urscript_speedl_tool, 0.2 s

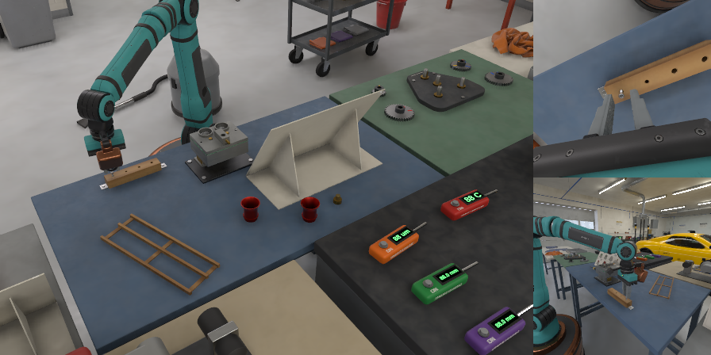R -492 967 1267, 0 100 0, 92 0 38, 25. Base. Camera 1030, 0 62 78, 100 0 0

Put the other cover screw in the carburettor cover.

speedl(in_tool([-0.001, -0.002, 0.020, 0.00, 0.00, 0.00]), a=5)
rq_move(197)
set_base([0.000, 0.000, 0.00])
